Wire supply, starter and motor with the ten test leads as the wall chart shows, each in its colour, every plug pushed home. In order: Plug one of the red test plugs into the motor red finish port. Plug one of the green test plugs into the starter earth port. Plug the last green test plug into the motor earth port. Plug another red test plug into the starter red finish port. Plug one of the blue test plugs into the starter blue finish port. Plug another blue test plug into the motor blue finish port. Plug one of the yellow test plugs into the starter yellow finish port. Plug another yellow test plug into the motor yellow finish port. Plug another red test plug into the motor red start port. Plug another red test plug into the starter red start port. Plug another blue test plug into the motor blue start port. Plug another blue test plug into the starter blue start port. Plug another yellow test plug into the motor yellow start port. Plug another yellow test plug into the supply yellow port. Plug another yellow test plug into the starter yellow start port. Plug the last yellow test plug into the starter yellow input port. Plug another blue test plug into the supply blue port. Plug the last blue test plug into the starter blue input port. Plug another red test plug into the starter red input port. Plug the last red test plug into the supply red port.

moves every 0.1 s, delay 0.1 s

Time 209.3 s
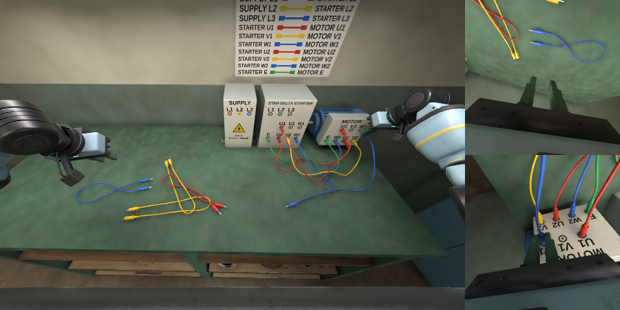C546 R637603382500587549400500499011e618567281 L406590332490587549402500479025e361553249 E500546

R500501511
hold
R500500503
R500500499
R500500499
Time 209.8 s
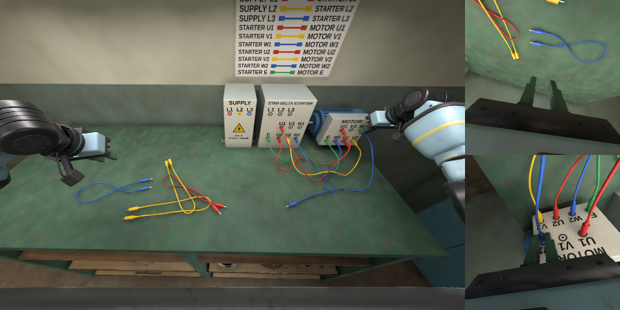C546 R637603382500587550400500500011e618567280 L406590332490587549402500479025e360553248 E500546

hold
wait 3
R500499499
R500499498
hold
hold
